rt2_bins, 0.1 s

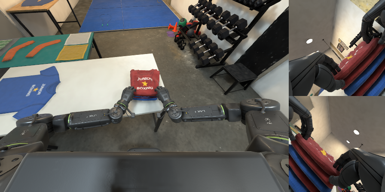R 487 -82 100, 66 25 -71, 66 25 71, 20, tips 12 23 104, 18 56 105, 3 55 105, -10 56 102, -24 58 92. L 486 68 99, 66 -23 -71, -67 23 -70, 20, tips 12 -23 105, 18 -56 105, 3 -56 105, -11 -56 102, -23 -58 92. Base. Head 0 57. Camera 123 0 620, 55 0 -84, 0 -100 0

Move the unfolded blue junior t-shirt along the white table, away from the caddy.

0 128 128 128 128 128 128 184 128 127 128 128 129 128 128 129 128 128 129 128 128 129 128 128 128 128 128 128 128 184 128 128 128 128 128 128 128 127 128 128 128 128 128 127 128 128 128 128 128 128
